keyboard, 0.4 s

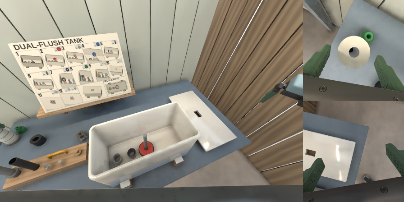R 467 285 234, 24 94 24, 72 0 -69, 110. L -803 483 249, -25 91 33, 81 1 58, 79. Base. Head -1 47. Camera 616, 0 73 68, 100 0 0

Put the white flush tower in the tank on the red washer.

L> a7 f25 w10
